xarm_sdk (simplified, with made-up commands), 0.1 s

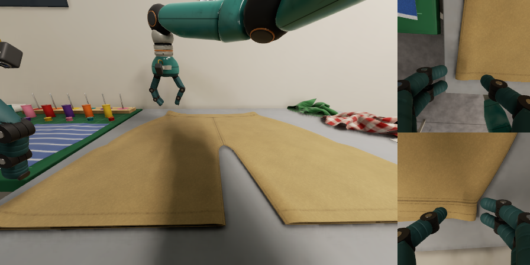R 697 -100 832, 14 -3 -99, 34 94 2, 44, tips 0 -31 146, 12 30 146, -12 30 147. L 374 150 825, 0 1 -100, -33 -94 -1, 44, tips 0 31 146, 12 -30 147, -12 -30 147. Base. Head -20 23. Camera 179 -32 917, 86 -32 -39, -34 -94 0
right.set_servo_cartesian([697.1, -100.5, 832.1, 178.9, 8.3, 160.2])
right.set_gripper_position(297)
right.move_thumb(0.0, -31.2, 145.7)
right.move_index(11.5, 29.8, 146.4)
right.move_middle(-11.5, 30.1, 146.8)
left.set_servo_cartesian([373.5, 149.8, 825.4, -179.5, 0.2, -19.1])
left.set_gripper_position(296)
left.move_thumb(0.0, 31.4, 145.7)
left.move_index(11.5, -29.6, 146.8)
left.move_middle(-11.5, -29.6, 146.8)
base.move(0.0, 0.0, 0.0)
head.move(-20.1, 22.9)

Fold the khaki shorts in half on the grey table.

right.set_servo_cartesian([718.0, -98.6, 813.0, 179.4, 8.3, 160.3])
right.set_gripper_position(298)
right.move_thumb(0.0, -31.0, 145.7)
right.move_index(11.5, 29.9, 146.4)
right.move_middle(-11.5, 30.2, 146.8)
left.set_servo_cartesian([369.8, 151.1, 806.4, -179.6, 0.1, -19.1])
left.set_gripper_position(298)
left.move_thumb(0.0, 31.3, 145.8)
left.move_index(11.5, -30.0, 146.9)
left.move_middle(-11.5, -30.0, 146.9)
